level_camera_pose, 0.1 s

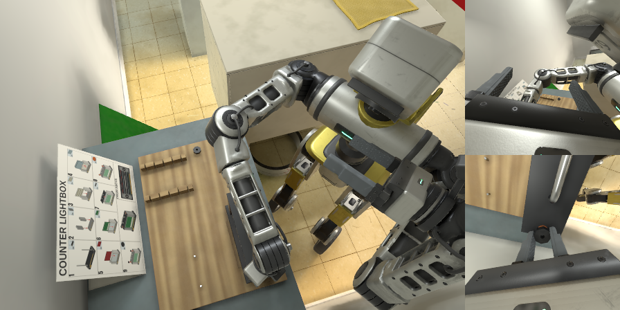R 61 807 86, 0 100 0, 73 0 68, 28. L 175 414 217, -72 6 69, 61 53 59, 110. Base. Camera 1845, -2 89 46, 100 3 0
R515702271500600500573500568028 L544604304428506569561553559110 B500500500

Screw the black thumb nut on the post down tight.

R515702271500600500574500567045
